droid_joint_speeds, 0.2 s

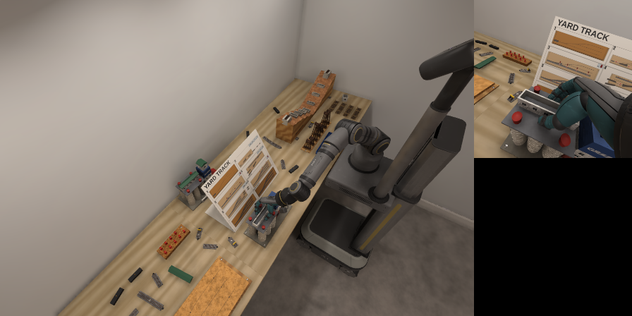R joints -59 46 22 73 -68 46 127, 314 572 138, 1 49 -87, 100 -6 -2, 35, tips 13 15 105, 18 63 105, 4 62 104. Torso joints 572. Base. Camera 50 980 1091, 44 -48 -76, -80 -60 -8

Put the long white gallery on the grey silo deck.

[0.05, -0.14, 0.08, -0.03, 0.13, 0.11, -0.19, 0.53, 0.000, 0.000, 0.000, -0.002, 0.005, 0.000, -0.001, 0.011, -0.001, 0.000, 0.000, 0.000, 0.00]
